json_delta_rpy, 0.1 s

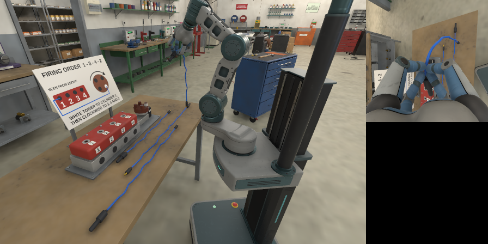R 315 -409 461, 29 -57 -77, -11 78 -62, 8, tips 0 -17 154, 9 0 153, 0 10 151, -18 0 155. Base. Camera 393 672 617, -9 -87 -49, -99 10 0

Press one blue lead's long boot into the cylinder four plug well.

{"arm": {"grip": 0.00}}
